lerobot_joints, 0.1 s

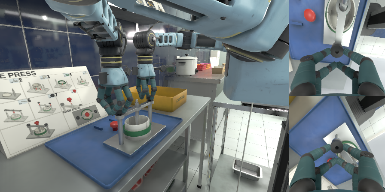R joints 97 15 -95 99 -83 86 122, 410 19 148, 0 1 -100, -78 63 1, 25, tips 19 -20 130, 19 21 131, -19 5 126, -19 -6 126. L joints 114 57 -114 120 -81 81 -117, 411 207 148, 0 0 -100, -100 -5 0, 25, tips 18 21 130, 19 -20 131, -19 -5 126, -19 5 126. Torso joints 687. Base. Camera 102 542 310, 50 -83 -25, -86 -51 -2
{"right_j1.pos": 97.4, "right_j2.pos": 15.4, "right_j3.pos": -94.9, "right_j4.pos": 98.6, "right_j5.pos": -83.4, "right_j6.pos": 85.6, "right_j7.pos": 121.7, "right_grip.pos": 22, "right_thumb_x.pos": 19.0, "right_thumb_y.pos": -20.2, "right_thumb_z.pos": 130.1, "right_index_x.pos": 18.6, "right_index_y.pos": 20.5, "right_index_z.pos": 130.6, "right_middle_x.pos": -18.6, "right_middle_y.pos": 5.2, "right_middle_z.pos": 125.7, "right_ring_x.pos": -18.6, "right_ring_y.pos": -5.7, "right_ring_z.pos": 126.0, "left_j1.pos": 113.7, "left_j2.pos": 56.7, "left_j3.pos": -113.5, "left_j4.pos": 119.9, "left_j5.pos": -80.5, "left_j6.pos": 80.9, "left_j7.pos": -117.4, "left_grip.pos": 22, "left_thumb_x.pos": 18.3, "left_thumb_y.pos": 20.6, "left_thumb_z.pos": 130.2, "left_index_x.pos": 18.6, "left_index_y.pos": -20.2, "left_index_z.pos": 130.6, "left_middle_x.pos": -18.6, "left_middle_y.pos": -5.3, "left_middle_z.pos": 125.8, "left_ring_x.pos": -18.6, "left_ring_y.pos": 5.4, "left_ring_z.pos": 125.8, "t1.pos": 686.8, "forward.pos": 0.0, "left.pos": 0.0, "turn_left.pos": 0.0}

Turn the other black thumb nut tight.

{"right_j1.pos": 99.5, "right_j2.pos": 17.0, "right_j3.pos": -97.1, "right_j4.pos": 99.1, "right_j5.pos": -81.8, "right_j6.pos": 83.9, "right_j7.pos": 158.9, "right_grip.pos": 8, "right_thumb_x.pos": 19.1, "right_thumb_y.pos": -2.8, "right_thumb_z.pos": 123.6, "right_index_x.pos": 17.6, "right_index_y.pos": -6.5, "right_index_z.pos": 118.1, "right_middle_x.pos": -18.6, "right_middle_y.pos": -6.3, "right_middle_z.pos": 119.7, "right_ring_x.pos": -18.6, "right_ring_y.pos": 5.9, "right_ring_z.pos": 119.9, "left_j1.pos": 112.1, "left_j2.pos": 54.9, "left_j3.pos": -112.1, "left_j4.pos": 117.1, "left_j5.pos": -80.7, "left_j6.pos": 81.2, "left_j7.pos": -156.6, "left_grip.pos": 8, "left_thumb_x.pos": 18.3, "left_thumb_y.pos": 2.7, "left_thumb_z.pos": 123.7, "left_index_x.pos": 18.6, "left_index_y.pos": 7.3, "left_index_z.pos": 118.1, "left_middle_x.pos": -18.6, "left_middle_y.pos": 6.8, "left_middle_z.pos": 119.2, "left_ring_x.pos": -18.6, "left_ring_y.pos": -7.2, "left_ring_z.pos": 119.3, "t1.pos": 686.8, "forward.pos": -0.2, "left.pos": 0.0, "turn_left.pos": 0.0}
